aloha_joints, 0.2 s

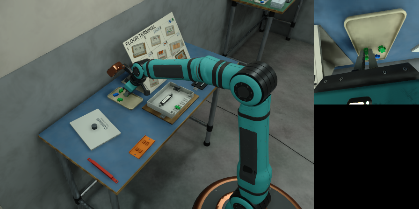R joints 10 8 108 10 36 -19, 805 -103 24, 48 2 -87, -5 100 0, 12. Camera 47 754 1010, 40 -61 -69, -83 -55 0
[0.169, 0.142, 1.881, 0.180, 0.626, -0.339, 0.11]

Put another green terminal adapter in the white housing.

[0.169, 0.139, 1.876, 0.177, 0.635, -0.336, 0.06]
